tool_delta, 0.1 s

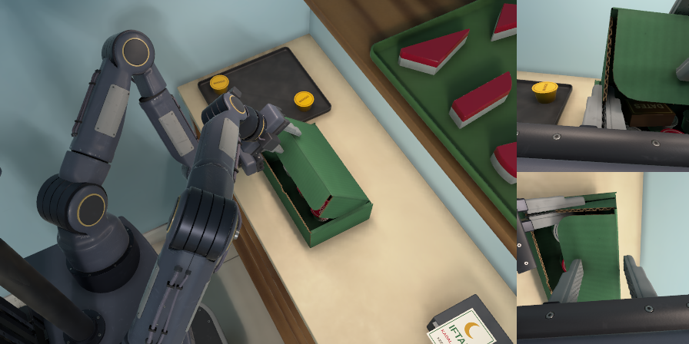R 7 1011 703, 55 79 27, 71 -61 36, 49. L -8 1084 767, 89 4 46, 46 -1 -89, 2. Base. Camera 1194, -5 85 52, 100 6 0

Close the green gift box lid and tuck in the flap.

R499505515513500500496 L499500499500500500498 B500500500
